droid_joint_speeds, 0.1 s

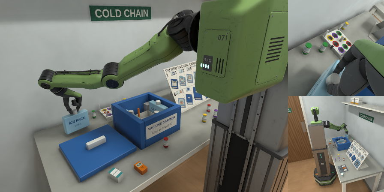R joints 41 42 44 -112 120, 422 -602 133, 4 0 -100, -91 -42 -4, 9, tips 15 30 124, 16 64 125, 7 44 63, -10 42 56. Torso joints 771. Base. Camera 492 303 548, -44 -81 -39, -87 49 -4

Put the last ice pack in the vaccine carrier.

[-0.45, 0.06, 1.02, 0.10, -1.21, 1.00, 0.000, 0.000, 0.000, 0.000, 0.000, 0.000, 0.000, 0.000, 0.000, 0.000, 0.000, 0.000, 0.000, 0.000, 0.000, 0.00]
